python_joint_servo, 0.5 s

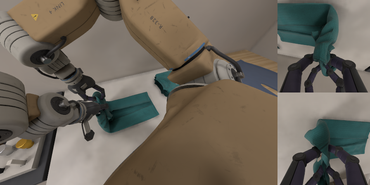R joints 127 0 -125 90 -72 39 -66, 386 -168 137, -9 -22 -97, -55 -80 24, 1, tips 0 -4 146, 0 14 145. L joints 109 -12 -93 101 -63 -11 83, 330 -133 136, 28 -44 -85, 54 80 -24, 2, tips 0 5 145, 0 -14 145. Torso joints 433. Base. Head -54 49. Camera 73 -64 498, 38 -53 -76, -81 -58 0
right.servo_j([2.224, 0.000, -2.176, 1.577, -1.256, 0.677, -1.150])
right.gripper.move(0.001)
right.move_thumb(0.000, -0.004, 0.146)
right.move_index(0.000, 0.014, 0.145)
left.servo_j([1.908, -0.204, -1.619, 1.754, -1.098, -0.196, 1.450])
left.gripper.move(0.002)
left.move_thumb(0.000, 0.005, 0.145)
left.move_index(0.000, -0.014, 0.145)
torso.move(0.433)
base.move(0.000, 0.000, 0.000)
head.move(-0.949, 0.862)

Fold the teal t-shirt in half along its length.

right.servo_j([2.287, 0.011, -2.208, 1.622, -1.245, 0.732, -1.157])
right.gripper.move(0.000)
right.move_thumb(0.000, 0.022, 0.129)
right.move_index(0.000, -0.022, 0.124)
left.servo_j([1.931, -0.226, -1.578, 1.736, -1.109, -0.168, 1.474])
left.gripper.move(0.000)
left.move_thumb(0.000, -0.020, 0.130)
left.move_index(0.000, 0.020, 0.125)
